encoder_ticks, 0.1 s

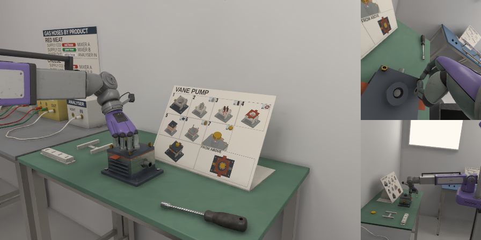R joints -16 83 134 -33 -94 113, 650 62 916, 5 4 -100, -10 -99 -5, 0, tips 19 38 104, 20 56 103, 6 33 77, -8 29 69, -17 30 62. Torso joints 700. Base. Camera 194 -651 1235, 67 70 -25, 72 -69 -1
1870,2989,134,1677,979,3339,0,19,38,104,20,56,103,6,33,77,-8,29,69,-17,30,62,700,0,0,2048

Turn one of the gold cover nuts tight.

1903,2996,189,1811,810,3643,0,20,53,93,23,42,93,6,33,75,-8,29,66,-16,31,61,699,0,0,2048
